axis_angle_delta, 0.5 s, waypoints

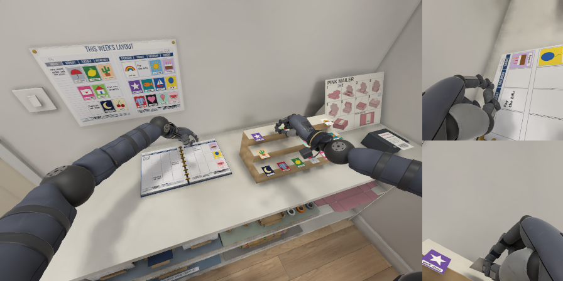R 603 -357 199, 67 26 -70, 70 10 71, 0, tips 16 43 123, 17 54 124, 7 44 65, -10 40 58, -21 40 53. L 712 13 49, 3 -2 -100, -75 67 -3, 0, tips 33 -78 95, 29 -110 121, 6 -41 64, -10 -37 59, -22 -38 54. Base. Head -9 42. Camera 132 -13 605, 73 -11 -67, -15 -99 0

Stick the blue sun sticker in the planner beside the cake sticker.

right position: 4.4 8.0 0.6; rotation: 0.74 -0.22 -0.64 2.9; thumb: 0.1 0.8 -0.3; index: 0.1 -0.9 -0.3; middle: 0.0 0.1 -0.3; ring: -0.1 0.1 -0.1; little: 0.0 0.1 -0.2
left position: 0.0 0.0 0.0; thumb: 0.0 0.0 0.0; index: 0.0 0.0 0.0; middle: 0.0 0.0 0.0; ring: 0.0 0.0 0.0; little: 0.0 0.0 0.1
base: 0.0 0.0 0.0
